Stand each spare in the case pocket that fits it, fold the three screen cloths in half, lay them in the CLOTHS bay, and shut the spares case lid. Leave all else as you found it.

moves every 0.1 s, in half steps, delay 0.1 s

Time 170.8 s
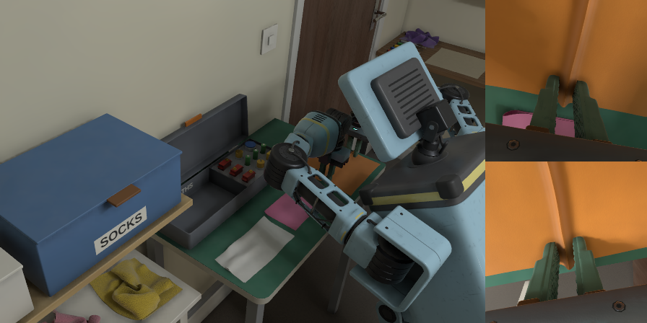C536 R610741600500600500420500560016e686689612 L581740562500600500581500441016e538682498

hold
hold
hold
R500502500500500500497 L500504500500500500497
L499504499500500500497
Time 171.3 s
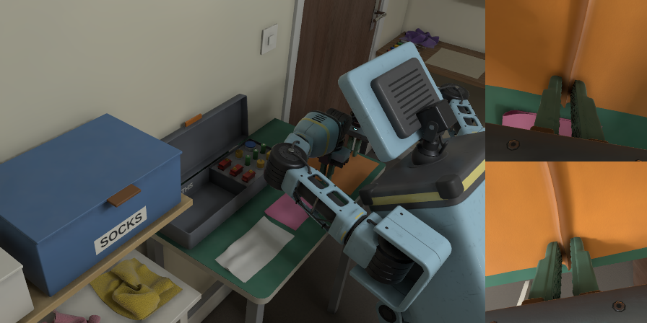C536 R610741600500600500420500560007e686689612 L581740562500600500581500441008e538682498

hold
L499504501
R499502501500500500497 L499504501500500500497
hold
L499504499500500500497
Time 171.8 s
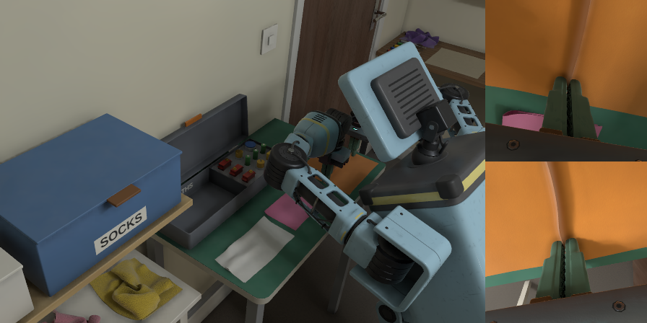C536 R610741600500600500420500560002e686689612 L581740562500600501581500441002e538683498

hold
R500502500500500500497
L497504500499500501504
hold
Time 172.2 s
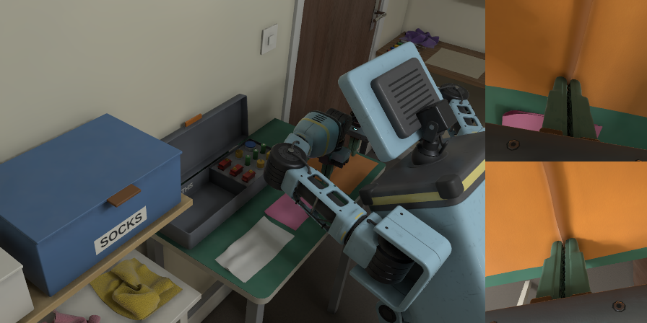C536 R610741600500600500420500560002e686689612 L581740562500600501580500441002e538682498

R500502500500500500504
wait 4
R500492500 L499492499
R500478500 L499480499
R500464500 L500466500
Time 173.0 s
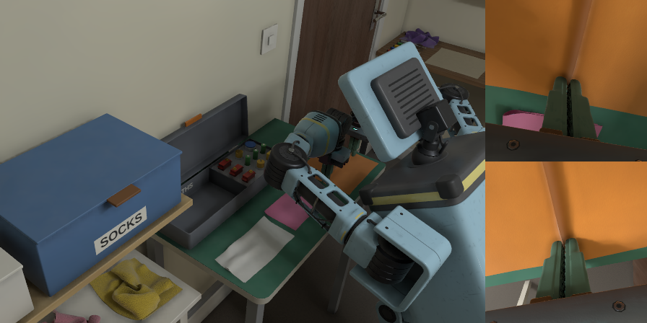C536 R610739600500600500420500560002e686688612 L581738562500600500580500441002e538682498

R500456500 L500458500
R500456500e497492500 L501454499e506472497
R501456499e499480499 L501454499e506472497
R504456499e502474496 L504454499e507476499
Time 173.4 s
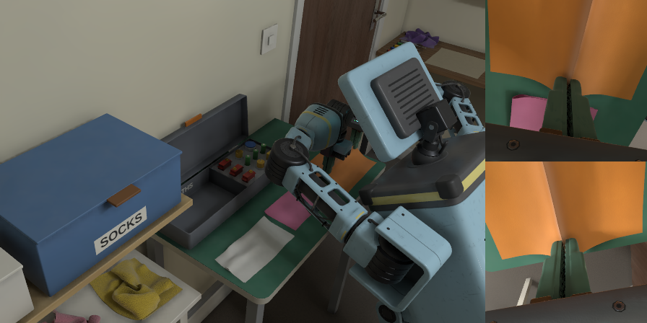C536 R610730600500600500420500560002e686685612 L581729562500600500580500441002e539676497

R506454497 L506456495e506476497
R510460490 L509462492e503480494
R513460488 L512460489e506478497
R517464484 L516462485e506480497
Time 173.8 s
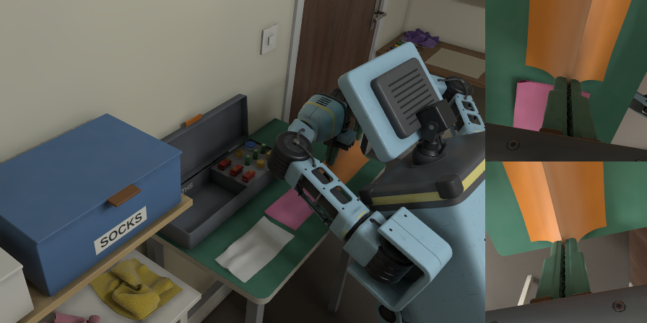C536 R611721598500600500420500560002e686681611 L583721560500600500580500441002e540672496

R520466484 L520466481e504480496
R523470481 L522470479e504476493
R525472480 L522474479e504482496
R525482480 L523480478e504488499
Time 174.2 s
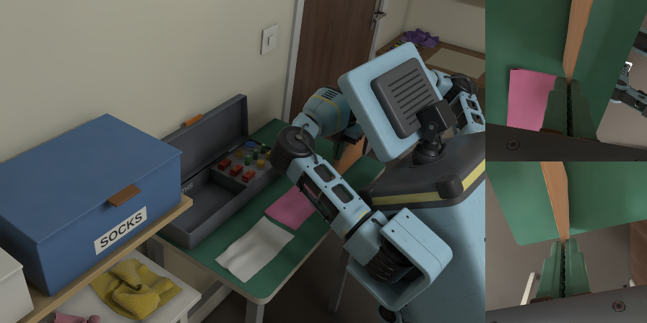C536 R616714595500600500420500560002e690678610 L587713556500600500580501441002e541667495

R525490480 L526490478e502490496
R526498478 L526498478
R526504478 L526504478
R520508484 L519506482
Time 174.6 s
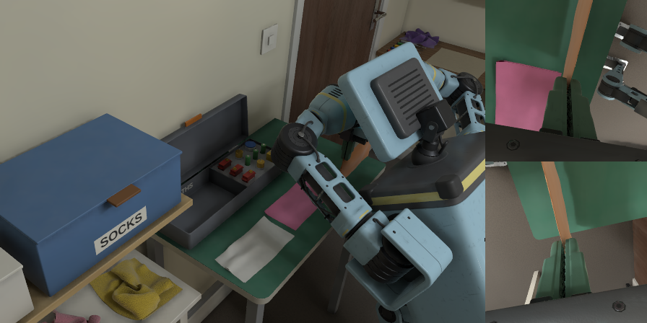C536 R622712589500600500420500560002e694678609 L593712551500600500580500441002e542666495

R510510490 L510510490
R499514501501500501500 L497516500501500501500
R488518508503500503500 L488520508503500503500
R483520514504500504500 L483520514503500503500
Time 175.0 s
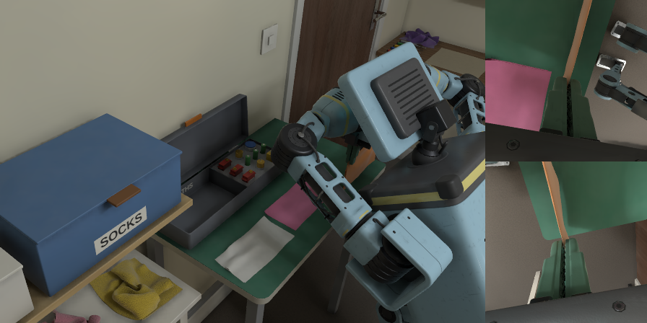C536 R622715589499600501420498560002e695680610 L594715551499600501580502441002e541667495

R478520515504500504500 L478520515501500504500
R475520518504500504500 L475520518503500506500
R474520519503500506500 L474520519504500504500
R477522519503500506500 L475520518504500504500
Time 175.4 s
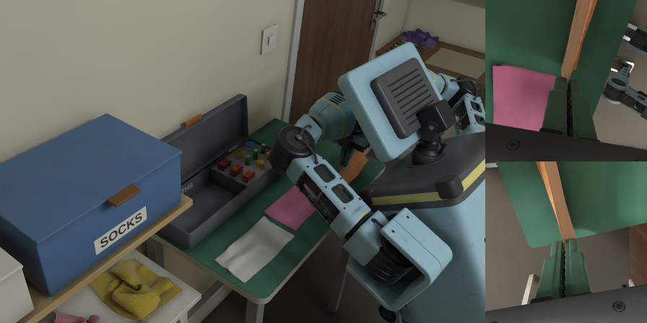C536 R618719592496600503420495560002e693682610 L589719554496600503580505441002e540669495

R477524516504500504500 L477522516504500504500
R478524515504500504500 L480526516504500504500e496506498
R478526515504500504500 L478526515504500504500
R480526516503500506500e494502500 L480526516503500506500
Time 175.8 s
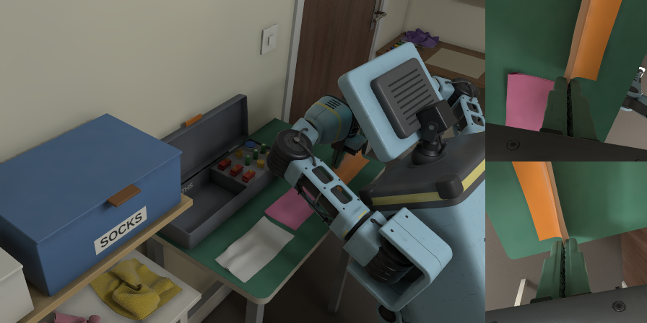C536 R613724596493600506420491559002e691684611 L584724557493600506580509441002e539671495

R480526516503500506500e496502501 L480528516503500506500
R480526516504500504500 L480526516504500504500
R478528515504500504500 L478526515504500504500
R478526515504500504500 L478526515504500504500
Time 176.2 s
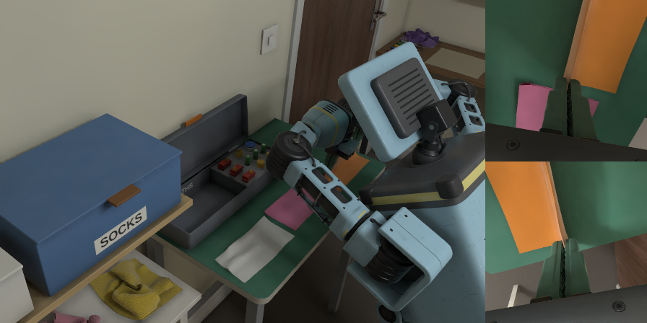C536 R609730599490599508420487559002e689685611 L580730561489599508580513441002e539674496

R480526516503500506500 L481526515504500504500
R480526516503500506500 L480526516504500504500
R478526515504500504500 L480526516504500504500
R481522512504500504500 L481522512
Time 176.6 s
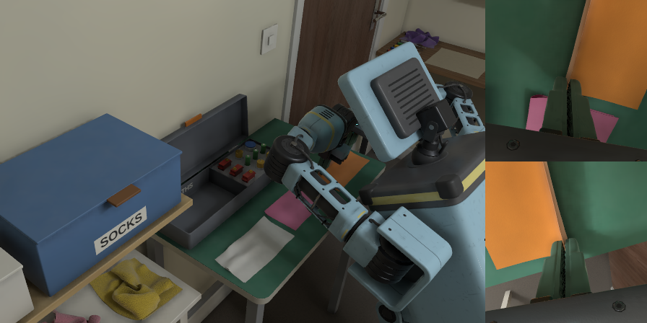C536 R604737603486598511421482559002e687688612 L575736565486598511579518442002e538677496

R487518510 L486518508501500504500
R494508505
L500504503
hold
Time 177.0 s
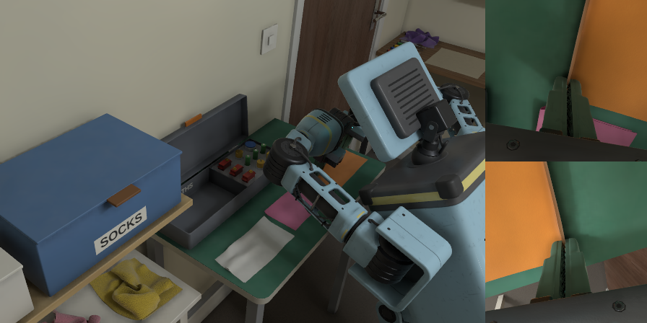C536 R602739604484598512421480558002e686689612 L573738566484598511579520442002e538678497

R501504499
R501502499 L501498499
R503492494 L502488496500500497500
R506480492497500497500 L503478494499500496500
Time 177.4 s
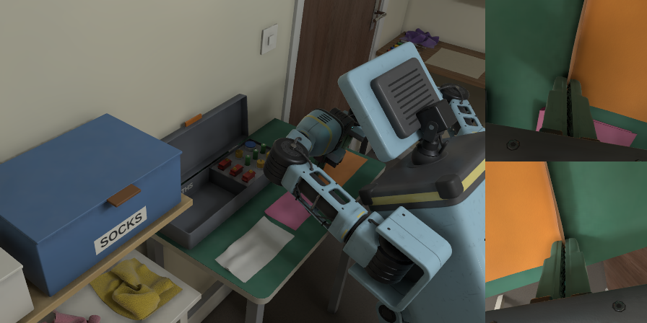C536 R602738604484598512421480559002e686689612 L573737566485598511579519442002e538678496

R505466490495500494500 L504466493496500496500
R505458490495500491500 L505460490495500494500e504474496
R506456489496498493500 L506456489493500493500e499478490
R507456487496500493500 L506456486495500491500e500482494
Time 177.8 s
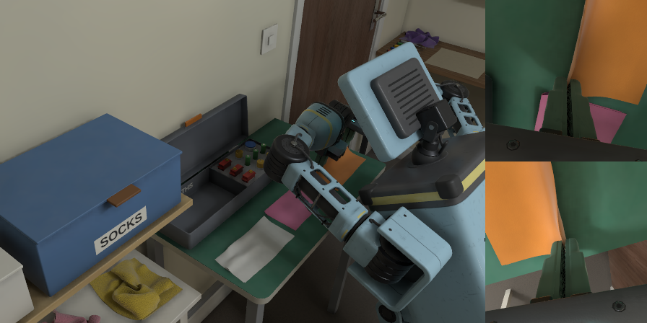C536 R603730602489599508420486559002e684685612 L574729564489599508580514441002e538674495

R508456485495500494500 L506456483495500494500
R506454480495500494500e490472495 L506454480496500496500
R506452478497500494500 L505452476497500497500
R505452473499500496500 L505450473497500497500
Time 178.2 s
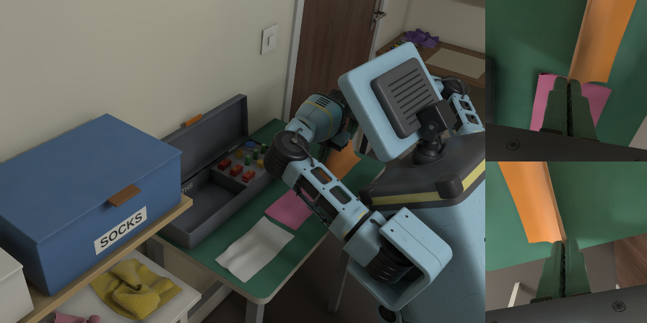C536 R604720598493600505420491559002e682680611 L575719560493600505580509441002e537669492

R504454469497500497500 L505454470496500496500
R502456468497500497500 L501456469
R495462466497500497500 L495464466497500497500
R490472463 L487472463
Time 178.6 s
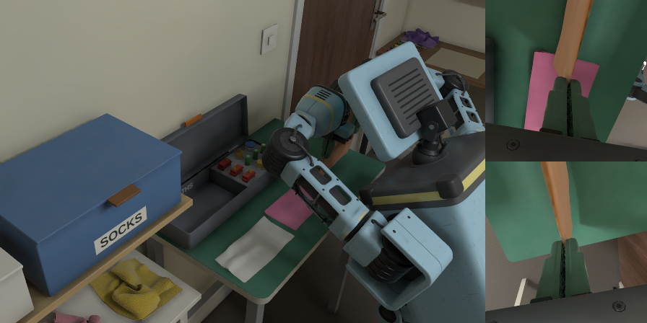C536 R605711591495600503420494559002e679676610 L576710553495600504580506440002e535665488

R480482461499500499500 L479484460
R473490457 L473490457499500499500e472494458
R469496455e458482490 L469496455e469496452
R466498455e458484490 L466498455
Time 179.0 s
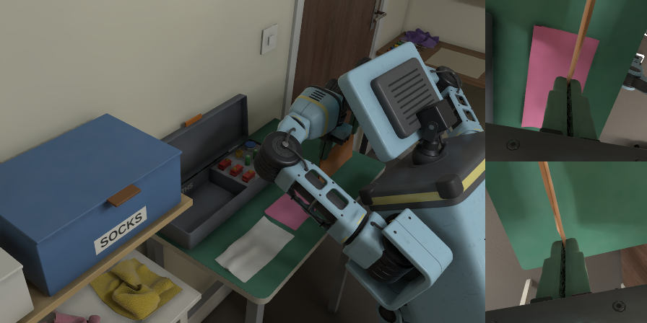C536 R599708582496600503420495559002e671672608 L570707544496600503580505440002e529664479

R466498455e455482487 L466498455
R467500457 L467498457
R473500462 L472500461
R478500471 L478500471
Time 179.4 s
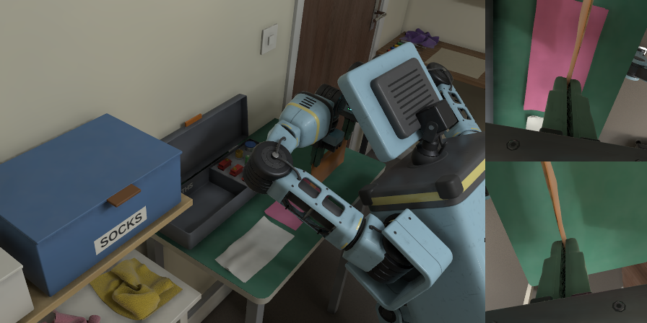C536 R592708572496600503420495559002e662669606 L563707534496600503580505440002e523665470

R488500484 L488500484
hold
hold
hold
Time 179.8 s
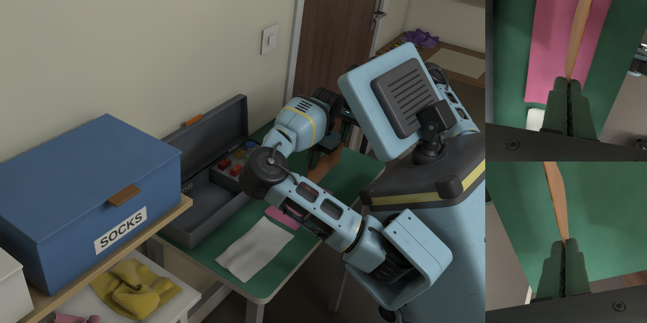C536 R591708570496600503420495559002e659669605 L562707532496600503580505440002e522666468

hold
hold
B500500505
B500500519
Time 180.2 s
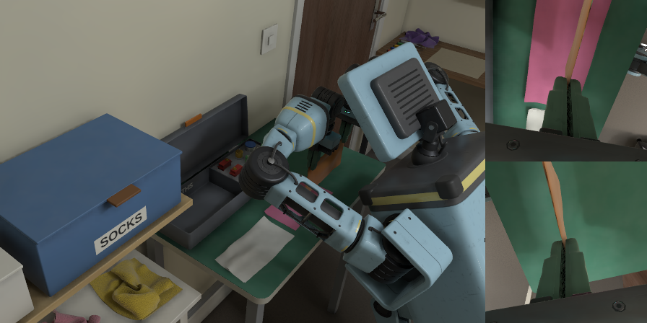C536 R590708570496600503419495559002e659669605 L562707532496600503580505441002e522666467

B500500536
B500500551
B500500561
B500500566
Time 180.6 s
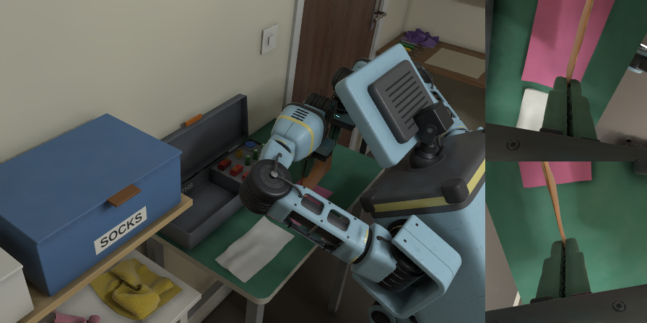C536 R577708560495600502412495547002e639669605 L554707518496600502588505453002e524666449

B500500565
B500500558
B500500545
B500500529
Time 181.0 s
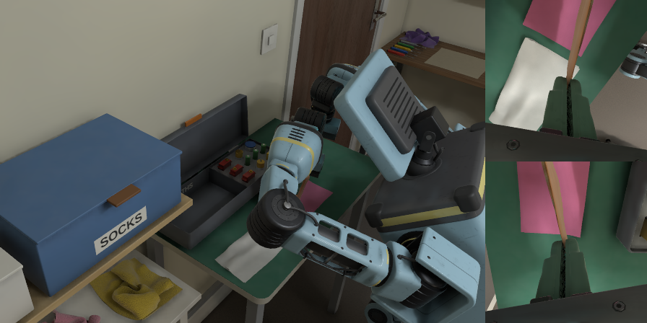C536 R561708545495600501405495530002e616669600 L546707499495600502595505469002e529666427

hold
hold
B500500500
hold
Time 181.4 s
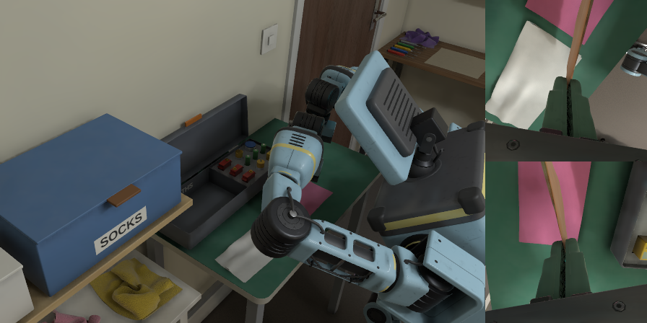C536 R560708544495600501405495529002e613669599 L546707498495600501595505470002e530666424

hold
hold
hold
hold
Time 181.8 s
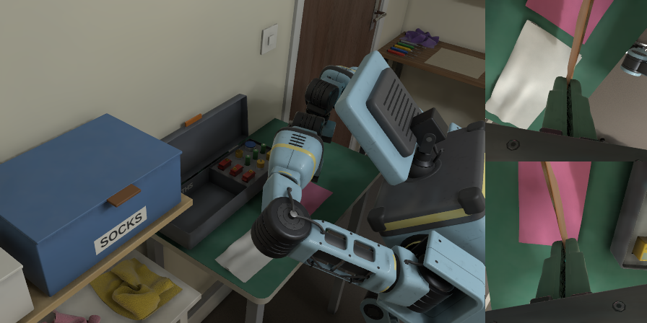C536 R560708544495600501405495529002e613669599 L546707498495600501595505470002e530666424

hold
hold
hold
hold
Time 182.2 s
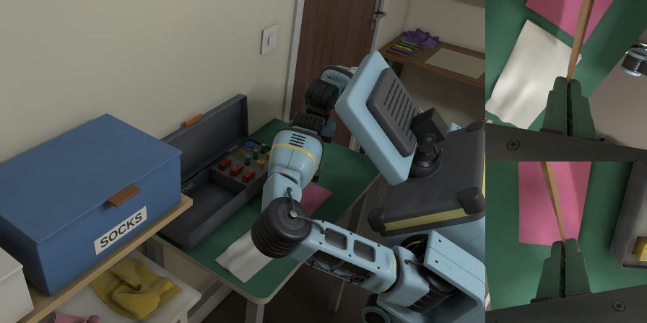C536 R560708544495600501404495529002e613669599 L546707498495600501595505470002e530666424

hold
hold
R487500490500504500500 L483500492499502503500
R472502477499508503500 L465502485495506504500
R459502466500510504500 L448502477492510506500
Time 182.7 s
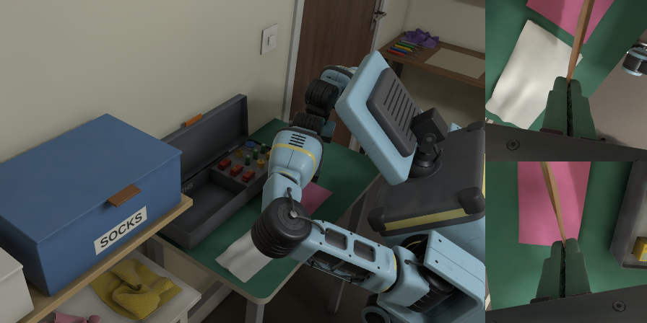C536 R557708541494600501405494532002e610669597 L542707496494600500595506468002e529666422

R453502462498512505500 L440502474491510508500
R449502459498514505500 L435502472491510510500
R448504457499514507500 L432504471491512510500
R448504457499514507500e467488460 L435502472491512508500
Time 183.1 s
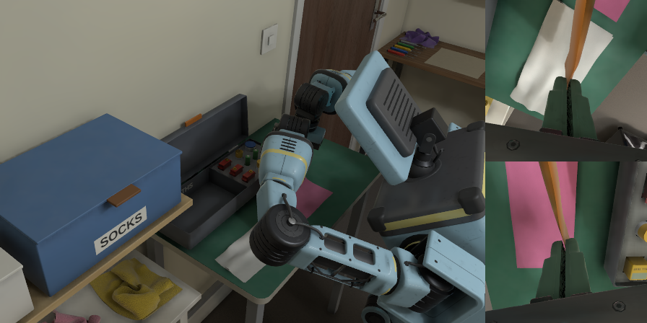C536 R547708533491600501409491541002e602668589 L528708490487599494591509460002e529668418

R448502457499514507500 L435502472491512508500
R449500459497512508500 L435502472491510510500e501498482
R449504459496512506500 L435502472491510510500e503494481
R449504459498514505500 L435500472491512510500e502498484
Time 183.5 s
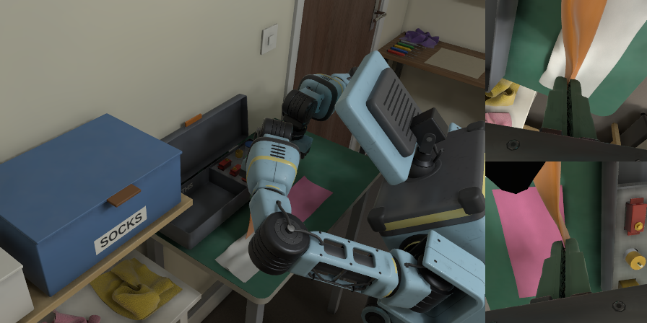C536 R537709525487599500414488549002e594667580 L516708485481598489588512453002e529668415

R449502459499514507500 L433500473491512510500
R449502468499512507500 L433502473491512510500
R454506479499512507500 L437502475491510508500
R460512494501508506500 L443506484493508510500
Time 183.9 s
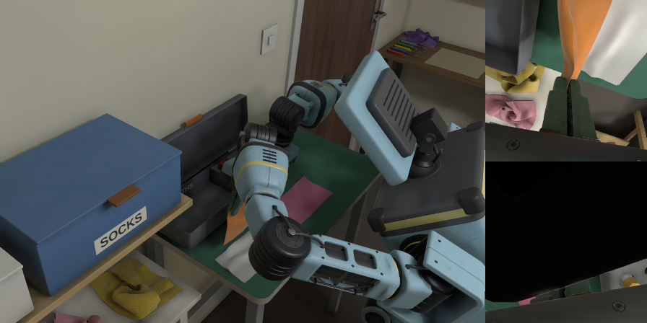C536 R525710517482598501420485558002e588667570 L500709478473595484582514444002e528669412

R466514508503502507500 L451510498497506508500
R469514518505500507500 L458512510501504508500
R470514522505500507500 L466514517503502507500
R470516522505500507500 L468516521503500507500
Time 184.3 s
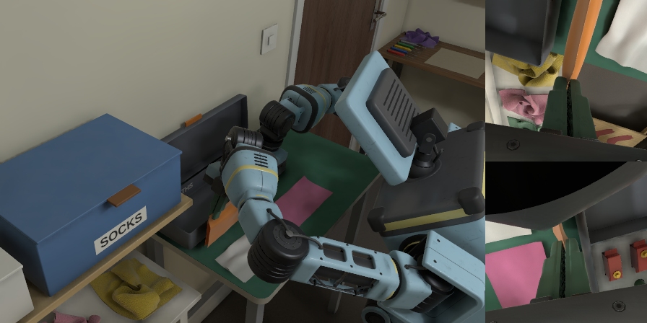C536 R518713520478597504422480559002e587669569 L491711479467593485579518441002e528671414

R471516524504500505500 L468516523503500507500
R473516523504500505500e497504499 L468516523505500507500e499502518
R472516521e499504498 L468516523505500507500
R474516520502500504500 L470516522504500505500
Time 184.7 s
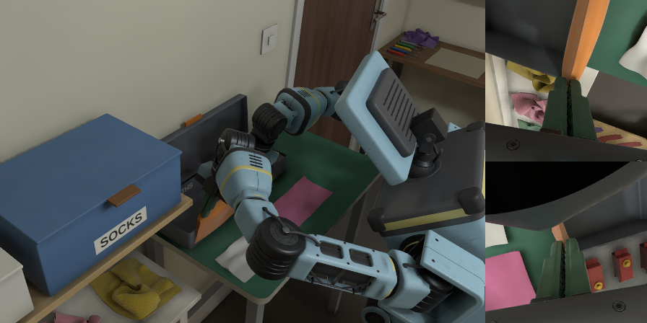C536 R512716524475597506422476558002e586671568 L485714484464592488578523442002e527673418

R476518519 L474520520502500504500
R476518519501500502500 L474520520502500504500
R476516519503500501500 L474518520
R476516519503500503500 L475516518
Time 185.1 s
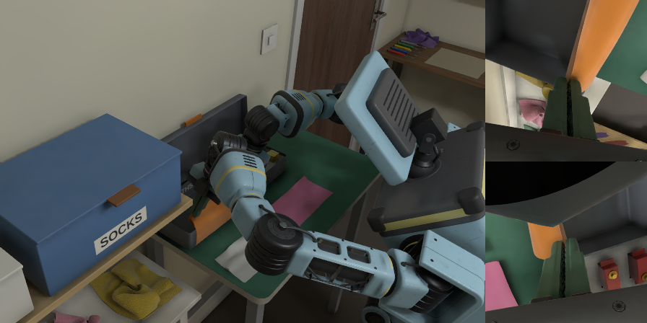C536 R506720528473596507422474558002e585674567 L478719489462592489578526443002e527675423

R477518517 L475518518501500502500
R477518517 L473518518502500504500
R479518516 L475520518
R480518515 L477518517
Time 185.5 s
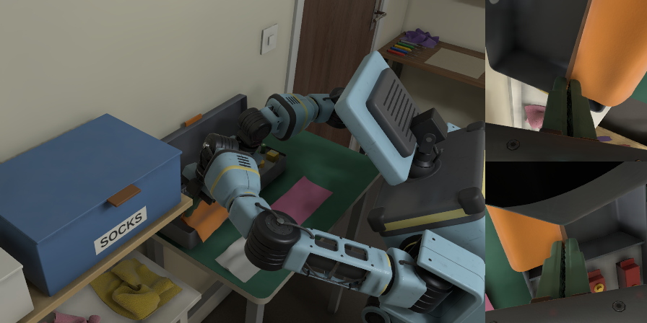C536 R502723532473596508423473557002e583677566 L474722492461591490578527443002e526678428

R480518515 L480518515
R482516514 L480518515
R484516514 L482518514
R484518514 L481516513500500500500
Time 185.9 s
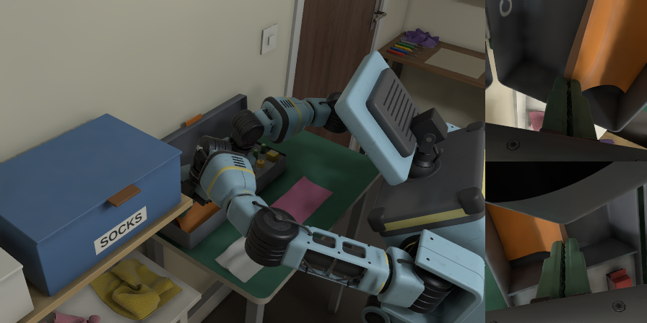C536 R497728535473596508423473557002e582680564 L469727496461591490578527443002e527681434

R482518514 L481518513
R483518512499500498500 L481520513
R485518511 L483520512499500498500
R485518511 L485518511
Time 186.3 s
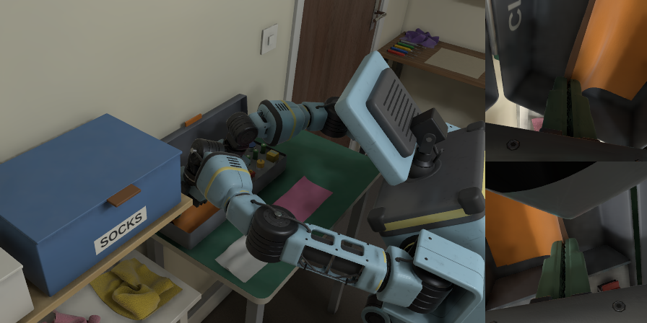C536 R494731537474596508422474557002e580683561 L465730498461591490578527443002e527684439

R485518511497500499500 L486520513497500499500
R487520510 L485520511
R487520510499500498500 L485520511499502498500
R488516507 L489516509
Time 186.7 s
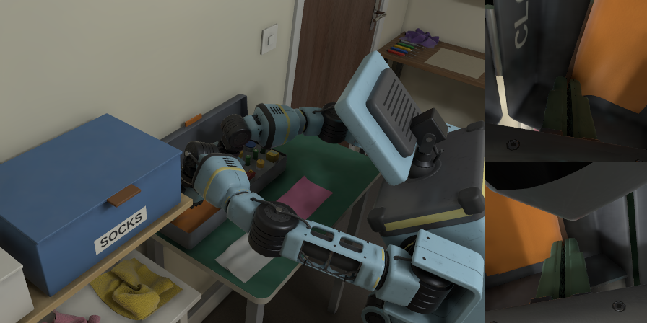C536 R491735540474596506422476558002e579686558 L462734501462592488578525443002e529687446

R492512506 L492514506
L495510504498500501500
hold
hold
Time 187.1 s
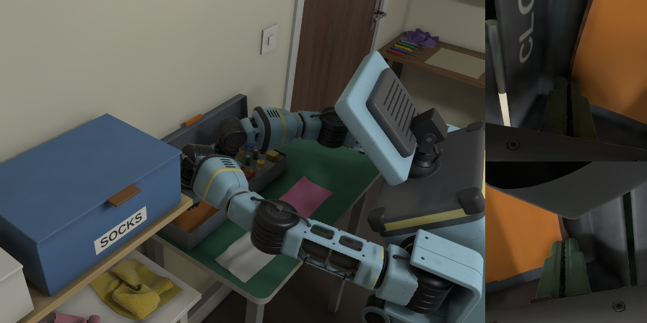C536 R490737541475597506422476558002e578687557 L461737502463592488578524442002e530688449

hold
R498500501499502498510 L497498499500500500510
R496500502499502498507 L498498501500500500507
R496498502500500500500 L499498503
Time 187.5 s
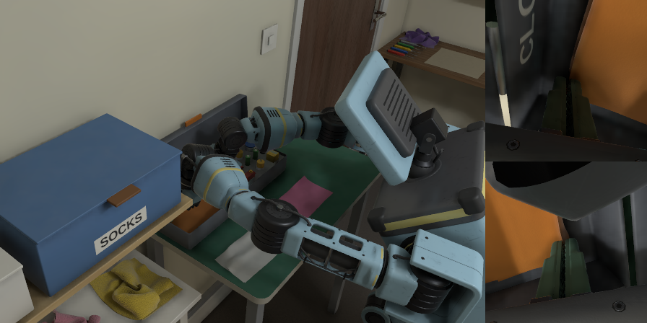C536 R489737541476597506422477558008e578688556 L460737502463592488578524442008e530688449

R498498501500498500504 L497498503500500500504
R498496501 L497498503
R496498502500500500506 L497498503500500500503
R495494502 L496494502
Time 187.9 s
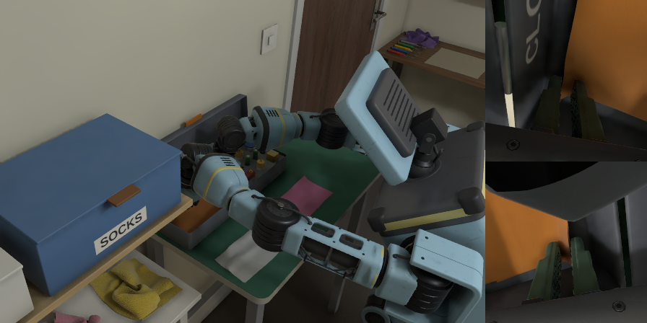C536 R489737541475597506422477558015e578687555 L460736502463592488578524442015e531688451

R495490504 L495490502
R495486504 L495486504
R495484504 L496484506
R496482502 L495480504
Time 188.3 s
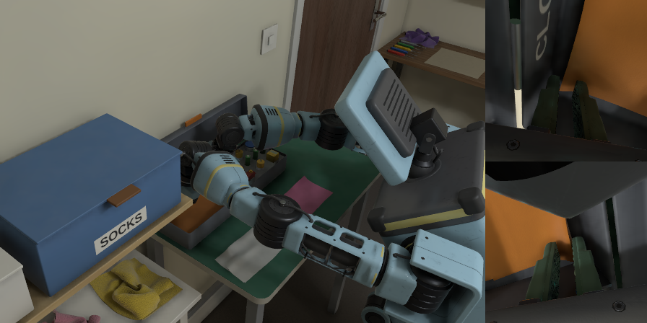C536 R488735542475597506422476558015e577686552 L459734503463592488578524442015e532687454

R498480501501500502500 L496480502
R500478500 L500478500501500502500
R502478499501500502500 L503480497
R504482498501500502500e504482509 L502482495501500502500
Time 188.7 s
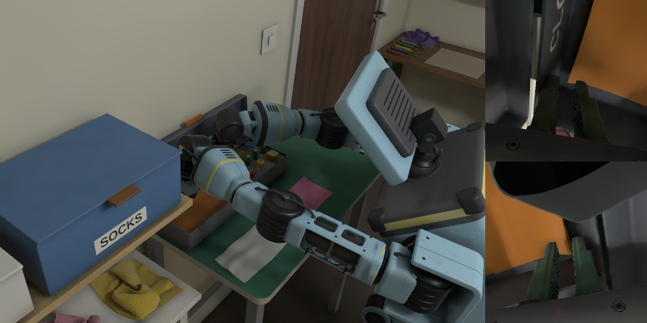C536 R488730542474596506422476558015e577684552 L459729503462592488578525442015e532685454

R502486499 L501486497503500501500
R502492499501500502500
L500498500
hold
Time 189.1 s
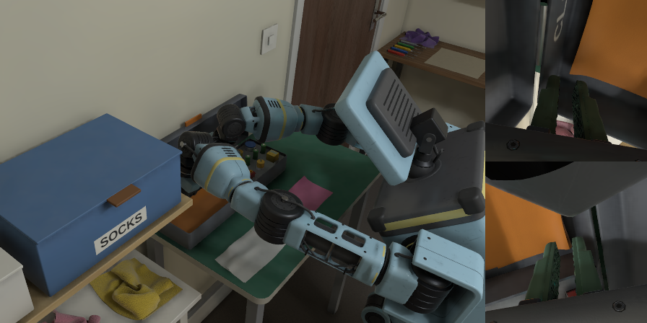C536 R488728542473596507422474558015e578682554 L459727503462592489578526442015e532684452

hold
R506492493499500498500 L508490494
R516482486 L519480487e491478469
R524470481e510478522 L524472481499500498500e487474460
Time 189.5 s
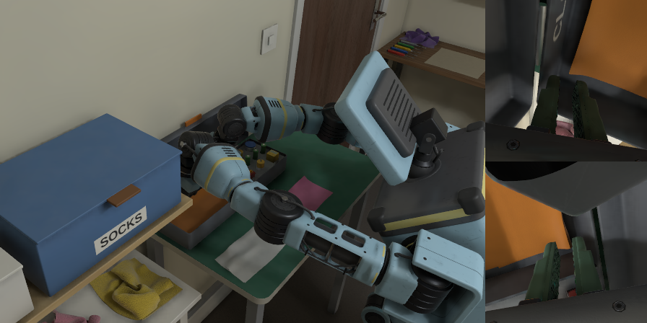C536 R489727541474596507422475558015e579680555 L460726502462592489577526442015e531682449

R530468478499500498503 L532470477497500499503e487472455
R535478471498500495500 L538478472496500495500
R539472465498500495504 L541470469498500495504
R551486458497500493500 L553486461497500493500
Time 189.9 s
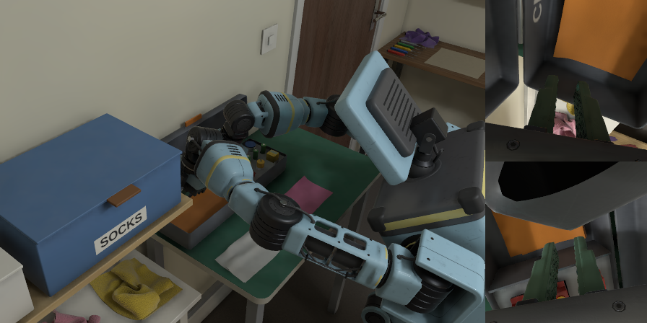C536 R496720535476597506422477558022e581676560 L467720497463592488578523442022e528677438

R556494453496500491504 L558494457494498492504
R558500453495500489500e510490518 L560500454492498492500
R557502451495500489504e510488513 L560500454494500492504
R557502451496502491500 L560502454493500490500e500488445
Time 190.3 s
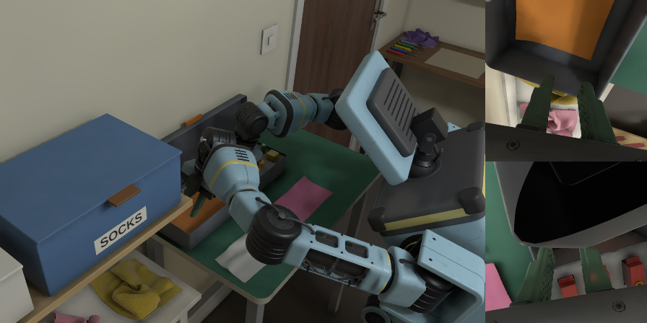C536 R508719525482598503421483559030e583674564 L480719488468593484579517441030e527676425

R556506453496502491500 L559504456493500490500
R549514459495500489500 L553514461495500489500
R542522466497500488500 L543522468499500487500
R536530469497500488500 L535530471500500485500
